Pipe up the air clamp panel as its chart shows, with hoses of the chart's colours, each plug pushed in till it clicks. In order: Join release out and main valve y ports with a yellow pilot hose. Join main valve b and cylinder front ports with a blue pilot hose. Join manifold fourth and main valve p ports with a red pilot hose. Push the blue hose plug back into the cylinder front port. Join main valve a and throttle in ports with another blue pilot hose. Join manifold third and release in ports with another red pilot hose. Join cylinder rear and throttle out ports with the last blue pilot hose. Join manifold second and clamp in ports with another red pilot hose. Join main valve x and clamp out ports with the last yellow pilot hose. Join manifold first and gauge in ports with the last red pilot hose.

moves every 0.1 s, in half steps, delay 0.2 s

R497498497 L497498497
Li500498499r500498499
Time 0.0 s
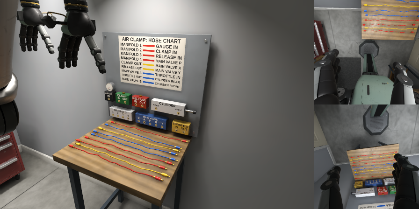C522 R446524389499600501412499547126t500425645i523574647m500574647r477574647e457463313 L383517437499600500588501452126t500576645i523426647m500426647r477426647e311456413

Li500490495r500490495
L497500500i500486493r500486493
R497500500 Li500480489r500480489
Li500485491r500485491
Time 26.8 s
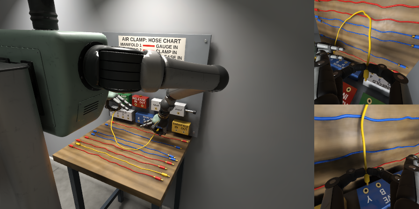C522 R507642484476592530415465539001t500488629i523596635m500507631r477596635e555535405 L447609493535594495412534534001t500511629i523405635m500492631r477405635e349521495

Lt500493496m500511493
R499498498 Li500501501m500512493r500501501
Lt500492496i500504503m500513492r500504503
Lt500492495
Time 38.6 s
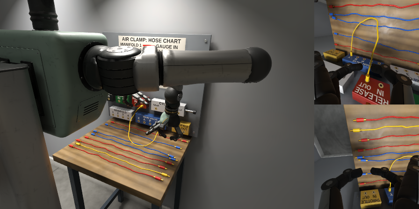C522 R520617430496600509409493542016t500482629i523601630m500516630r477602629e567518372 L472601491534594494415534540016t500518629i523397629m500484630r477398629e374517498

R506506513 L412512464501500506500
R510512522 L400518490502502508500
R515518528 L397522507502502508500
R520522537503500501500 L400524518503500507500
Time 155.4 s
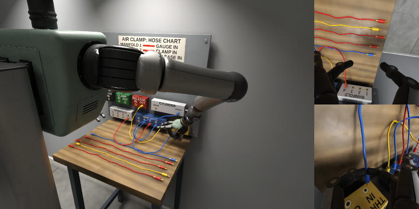C522 R529642477456581539425443534000t500491629i523589640m500507631r477578645e562538386 L405615480510599503409508541062t500541638i523398629m500461640r477397629e330517487

L499498498
hold
hold
hold
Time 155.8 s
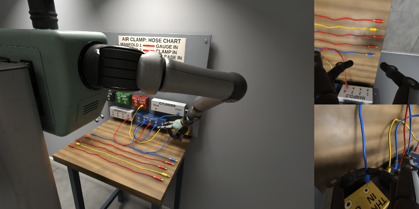C522 R530642477456581539425443534000t500491629i523589640m500507631r477578645e562538386 L404616480509600503410507542062t500541638i523398629m500461640r477397629e329517487

hold
hold
hold
R499498498 L501500497
R501498497
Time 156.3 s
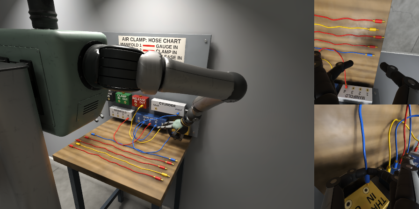C522 R530642477456581539425443534000t500491629i523589640m500507631r477578645e562538386 L404615480509600503410507542062t500541638i523398629m500461640r477397629e329517487

hold
hold
L499498498
hold
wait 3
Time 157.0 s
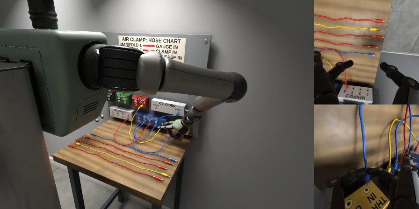C522 R530642477456581539425443534000t500491629i523589640m500507631r477578645e562538386 L404616480509600503410507542062t500541638i523398629m500461640r477397629e330517487

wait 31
R504496503
R510496506
R513496509
R511496508
R507498510
R503502512
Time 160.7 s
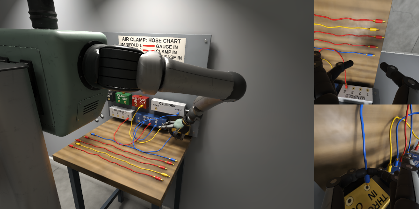C522 R532642478456581539425443535000t500491629i523589640m500507631r477578645e562538387 L404616480509600503410507542062t500541638i523398629m500461640r477397629e330517487

R502504513
R502502513
R505498511
R508492512
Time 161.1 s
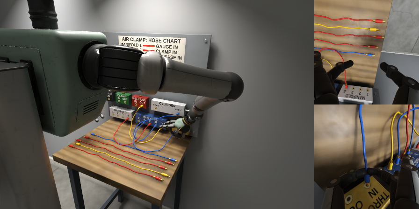C522 R533643481456581539425443534000t500491629i523589640m500507631r477578645e561539390 L404616480509600503410507542062t500541638i523398629m500461640r477397629e330517487

R513488514
R514486516
R513484518m500468470
R513484523
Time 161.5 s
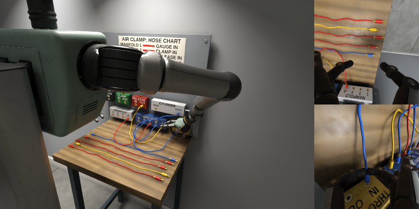C522 R534642482456581539425443535000t500490629i523589640m500507631r477578645e560539391 L404615479509600503410507542062t500541638i523398629m500461640r477397629e330517487

R516482530
R520480537
R521480539
R520480537
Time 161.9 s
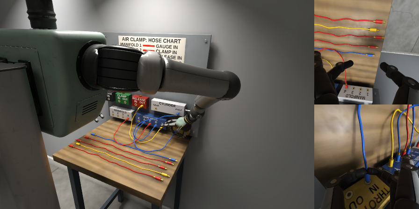C522 R535642482456581537426443535000t500490629i523589640m500508632r477578645e560539393 L404615479509600503410507542062t500541638i523398629m500461640r477397629e330517487

R522476538
R522476536
R515482526508502498500
R507490514
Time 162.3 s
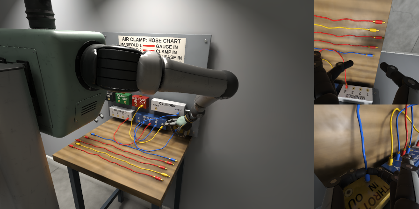C522 R535641483455582536426443536000t500490629i523589640m500508632r477578645e559539394 L404615479509600503410507542062t500541638i523398629m500461640r477397629e330517487

R503494505 L501500502
R499496498
R498496496
hold
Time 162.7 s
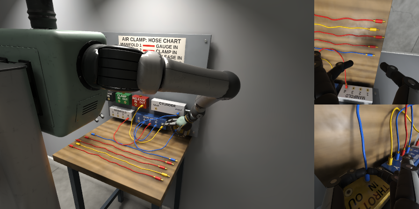C522 R535641483455581538426443535000t500490629i523589640m500508632r477578645e560539392 L404616480509600503410507542062t500541638i523398629m500461640r477397629e330517487

hold
Rt500520484i500501499m500470472r500502499 Lt500496495m500503495
R500494500t500510492i500504497m500483486r500511495 Lt500493491m500507491
Rt500497498i500507494m500501496r500518490 Lt500490492m500509492
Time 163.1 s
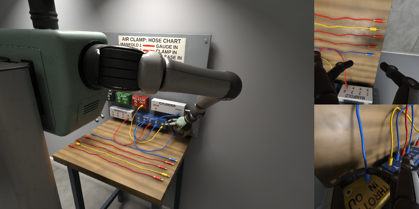C522 R535641483456581539426443535000t500490630i523589640m500508632r477578645e561539391 L404616480509600503410507542062t500541638i523398629m500461640r477397629e330517487

Rt500492500i500515488m500508499r500517489 Lt500491495m500510495
Rt500492500m500510499r500513491 Lm500510498
Rt500493500r500509492 Lt500496499m500510499
Rm500503501r500506495 Lt500497500
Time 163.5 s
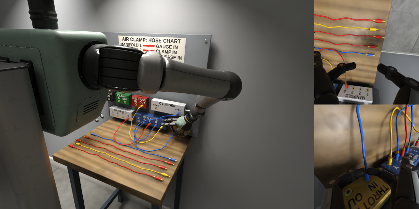C522 R535641483456581539426442534004t500487629i523592638m500509629r477593637e561538391 L404615480509600503410507542043t500532630i523398629m500471631r477397629e329517487

R498498496t500499500 Lt500496501m500505500
R503488488t500501500i500503497e505488496 Lt500494501m500505500
R509476476
R508474452 L496502497t500496500
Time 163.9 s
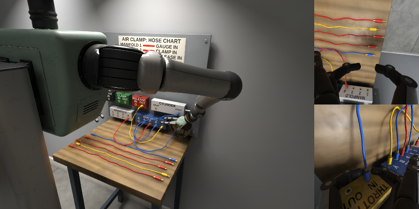C522 R536640483456581539426443534018t500481629i523601631m500516631r477603629e561538391 L404616480509600503410507542029t500527628i523398629m500480631r477397629e330517487

R504476429i500503497 L496508497t500496500
R494476412 L494518496499500498500
R482474407 L491522495501500497500t500498500
R470468404498498496500 L488528497t500498498i500502501m500506498r500501501
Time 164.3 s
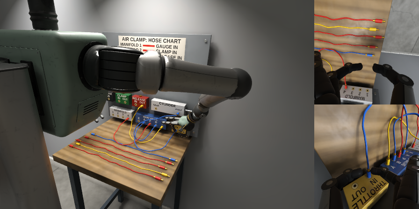C522 R537636474456581539426443534016t500482629i523600631m500516631r477603629e564534381 L404617480509600503410507542020t500522629i523398629m500484630r477397629e329518487

R462460405495498494500e505472416 L488534497501500497500t500499499i500499500m500501500r500501500
R456450412492498488500e501468427 L488538497t500499499i500499500m500502499e491518495
R452442417487498482500 L488542497500500496500t500498501m500497501r500499499e488514494
R450440422485498478500 L488540499e491514495
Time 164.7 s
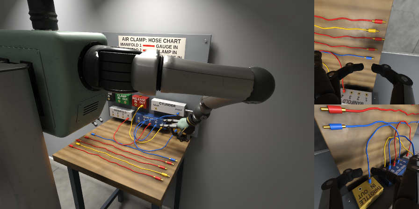C522 R532629454458582538424445535016t500482629i523600631m500516631r477603629e567529361 L402623479511599503410508542015t500519628i523399630m500487630r477398630e327522485

R448450423484498475500 L488540499501498497500m500498501e493522494
R451490424479498470500 L492536497i500499499e501520497
R458532434476498467500 L495532498i500498498e504516500
R471568452479498470500 L497532499
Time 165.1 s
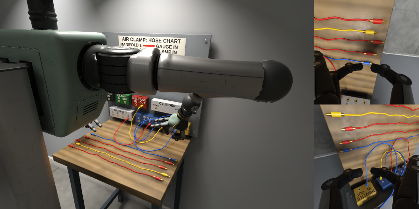C522 R522617436471591530416461539016t500482629i523600631m500516631r477603629e566524350 L400632479513599503410510542016t500518629i523399631m500484630r477397629e325526484

R484584475485498478500 L500530500
R491586485489498485500 L499528498
R493576490 L498524496
R497558493499500498500 L499516498
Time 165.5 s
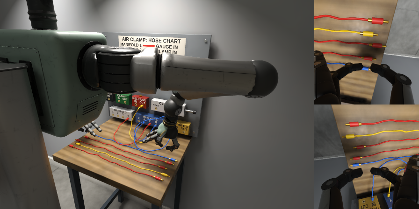C522 R515630425491598515410485541016t500482629i523600631m500516631r477603629e567527364 L400639479513599503410511541015t500517629i523399631m500484631r477397629e326529484

R498546496 L498512496
R500524500
hold
hold
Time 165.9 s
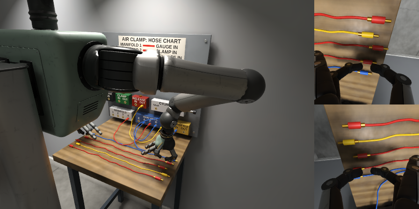C522 R515644424494599513410490541016t500482629i523600631m500516631r477603629e566533371 L400644479513599503410511542015t500517629i523399631m500484631r477397629e327531485

hold
hold
R501510497 L499510494
R503524496 L499522489502502499500
R503528496 L499526489
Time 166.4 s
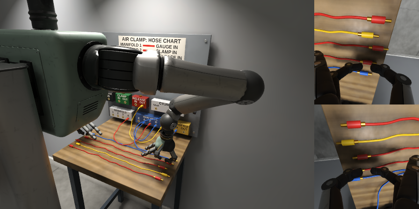C522 R515645424494599513410489541016t500482629i523600631m500516631r477603629e566534371 L400644479513599503410511542015t500517629i523399631m500484631r477397629e327532485

R502526499e496508515 L499524494
R499522498 L497522495
R499518498 L497520499
R494510487 L502512504e504512500
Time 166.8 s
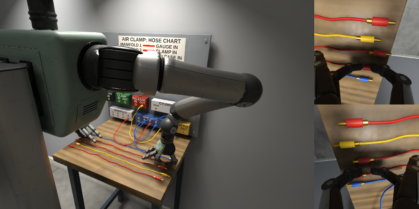C522 R516650424494599513410490541016t500482629i523600631m500516631r477603629e566536373 L400649478514599504410511542015t500517629i523399631m500484631r477397629e328535485

R490502478500500500500 L504502509e501512497
R487500473 L506502513
R488498475 L506498513t500501501
R492486484 L507486510t500502501
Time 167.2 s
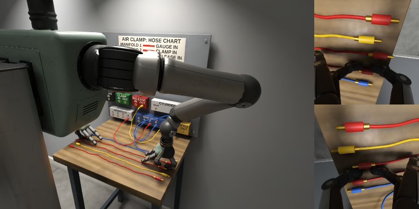C522 R515653422494599513409490541016t500483628i523600631m500516631r477603629e565537372 L400652479514599504410511542015t500517628i523399631m500484631r477397629e328537485

R498470496500504500500 L504470503500498500500t500502501
R510458511498516501500 L502458499500482500500t500501500
R521454521498532501500 L505454497498464501500
R528458531496552502500 L508458498496448502500
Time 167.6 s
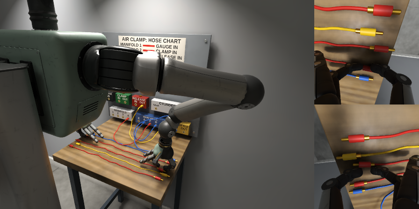C522 R513650419494599513410490542016t500482629i523600631m500516631r477603629e566536369 L401649481514599504410511542016t500518629i523399631m500484631r477397629e328536485

R531464538496566502500 L511464499496436502500
R522476527495570503500e499488527 L509476500496430502500e522494514
R511488515495572504500e499492525 L504488500496428500500e520496510
R504496503497570504500 L500496500494430501500
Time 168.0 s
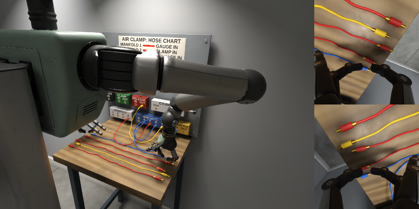C522 R519641425497599512430490571016t500482629i523600631m500516631r477603629e566533370 L403640481511599506401511507016t500518629i523399631m500484631r477397629e329534486

R499498498496568502500 L499498498494430501500
R499498498495570503500 L500500496496430502500
R498500501495570504500 L499500498496430502500
R499504503497568504500 L501504502496432502500e522504509
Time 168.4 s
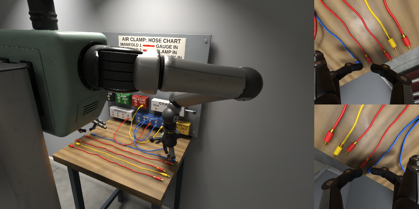C522 R520640427501600509476491597016t500482629i523600631m500516631r477603629e566532374 L404639481507600507411509455016t500518629i523399631m500484631r477397629e333534488

R501506502496562502500 L502506504496438502500
R501506502498548501500 L501506502498452501500
R500506500498534501500e498500514 L500506500497466499500
R499504498498518501500 L500504500497482499500
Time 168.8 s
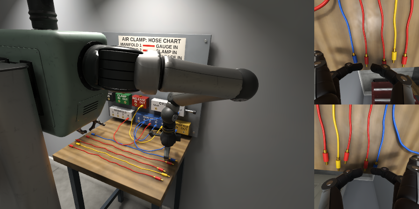C522 R521641428502600505527494596016t500482629i523600631m500516631r477603629e565534378 L404640481502600506444506417016t500518629i523399631m500484631r477397629e337535489

L499500498500494500500
L499498498
hold
hold
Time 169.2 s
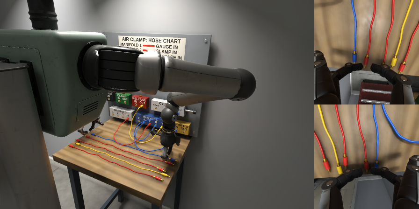C522 R521642428502600504542496591016t500482629i523600631m500516631r477603629e565534379 L404641482502600505458505409016t500518629i523399631m500484631r477397629e337536490

R496510500504500498500 L500508500502504499500
R494522501508500498500 L502520499505508497500
R494532501510500498500 L504532498506512495500
R494534501509500496500 L504536500508514494500
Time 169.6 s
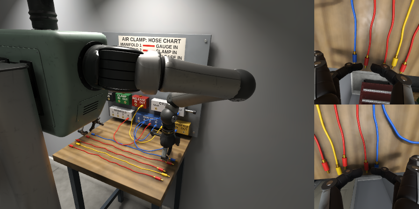C522 R520644428503600505541494591016t500482629i523600631m500516631r477603629e565535379 L404642482502600506457506410016t500518629i523399631m500484631r477397629e337537490

R494532501511500495500 L503532501510510493500
R496524500512500497500 L502526499510506493500
R497518499512500497500 L499518498510504493500
R497510499509500496500 L499510498509502496500
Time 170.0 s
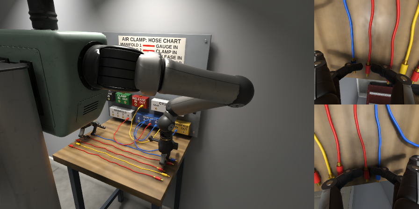C522 R519651429506599513541486590016t500482629i523600631m500516631r477603629e564539378 L405649482507599512450514415016t500518629i523399631m500484631r477397629e336541488

R499504498505500497500 L498506496505500497500
hold
hold
Rt500499501
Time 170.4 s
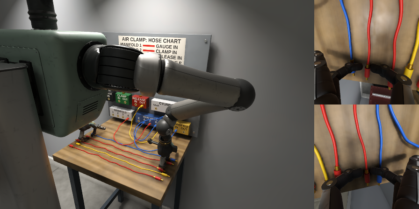C522 R519653429508598518540481589015t500483628i523600631m500516631r477603629e564541376 L405651482510598517449519416015t500517628i523399631m500484631r477397629e334543486

Lt500501502
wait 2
R499502498t500502501i500502498m500496500 Lt500498501i500498498m500504500
R499504498t500504501m500494500 L500504500t500496501m500505500
Lm500505500
Rt500504501m500494500 Lt500496501m500505500
Rm500494500 Lt500501500m500501499
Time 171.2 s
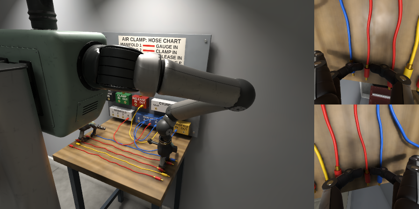C522 R519653428508598518540481589011t500484628i523600632m500513631r477603629e564541376 L405652482510598516449519416011t500516628i523400631m500487631r477397629e334543486

Rt500504500m500499499 Lt500494496i500499499m500513491r500503503
Rt500502498m500494496r500499501 Lt500486491i500502502m500524481r500506505
Rt500511493i500500499m500481486r500495504 L500502500t500481486i500505504m500529475r500506505
Rt500517488i500497502m500471476r500494505 Li500507505r500506505
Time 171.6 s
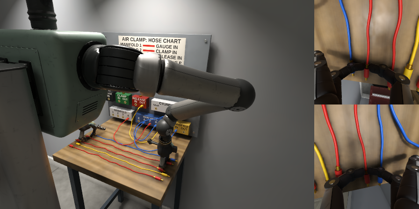C522 R519653428508598517540481589003t500488629i523600632m500509631r477603629e564541376 L405652482510598516449519416006t500514628i523400632m500490630r477397629e334543486

Rt500519486i500495504m500470473r500494505 Lt500480486i500507505m500530475r500506505
Ri500495503r500494505 Lt500483489i500507505m500525481r500506505
R501498497i500497502m500470473r500494505 L499496498t500481488i500507504m500527478r500507505
R500486496i500498501r500493505 L498482496t500481487i500506504m500528477e500486504
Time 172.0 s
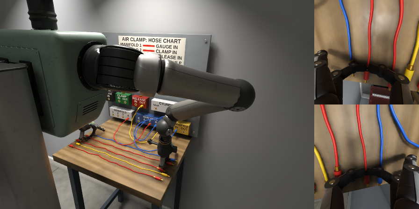C522 R519653429508598518541481589000t500489627i523594637m500507629r477598633e564541376 L406652482510598517449519416000t500511626i523407637m500493627r477404635e334543486

R497470495t500519486r500493504 L497464493500502500500t500481487i500505503m500529476
R495456489502498499500 L491448480501510502500t500481486i500505503m500530475r500502501
R490446478499492498500i500503498m500469472r500494503 L486436467502520504500t500480486i500503501m500530474r500502501
R482440462497478495500t500520486r500493504e509470487 L483432450503534505500t500480485r500502501
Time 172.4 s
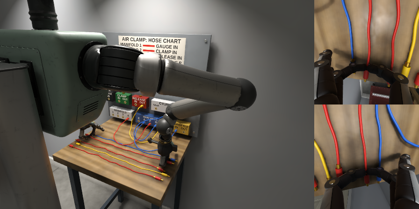C522 R519650428508598518541481589000t500489627i523586642m500506630r477589639e564540375 L405648482510598516449519416000t500510627i523414642m500493629r477411640e333541487

R473442448497464493500e506474484 L483432446503546507500i500502501r500503502
R469444448497458493500t500520485r500494503e506478484 L497426466505548502500t500480484i500504502m500531472r500504502
R471446456497456493500e505480491 L515422489505546497500
R481462478498470496500e502482499 L516446501503532496500
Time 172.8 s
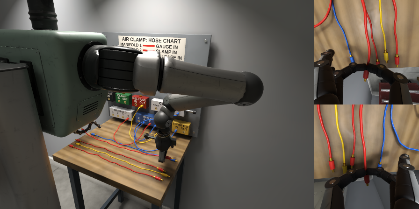C522 R515638421508598518526480595000t500489628i523585642m500507631r477582643e566535371 L402634473510598516430519431000t500510628i523418643m500493630r477414641e330535486

R490478498499484498500e501492506 L512472507501516497500r500502501
R494486507500492500500e496494511 L511484508501508497500
R494486507498492501500 L509486509501508497500
R494484505500492500500 L510484506501508497500
